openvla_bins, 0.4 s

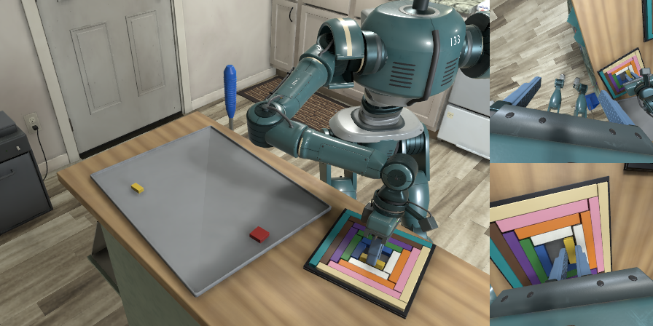R 280 203 925, -11 89 44, -55 32 -77, 16. L 598 -58 790, 0 81 59, -99 9 -12, 110. Base. Camera 1602, 0 -81 -59

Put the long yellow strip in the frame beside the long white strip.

126 132 127 128 129 129 72 128 128 128 128 128 128 255 128 128 128
